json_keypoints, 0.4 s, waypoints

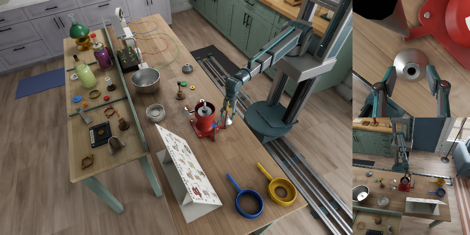R 652 224 40, 15 15 -98, 71 -71 0, 52. Camera 1167 917 1071, -16 -62 -77, -93 36 -9
{"arm": {"points": [633.9, 205.6, 157.6, 626.9, 249.3, 40.3, 678.0, 197.9, 40.5]}}

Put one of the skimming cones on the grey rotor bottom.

{"arm": {"points": [633.7, 205.4, 157.2, 640.8, 234.9, 40.0, 663.6, 212.0, 40.1]}}
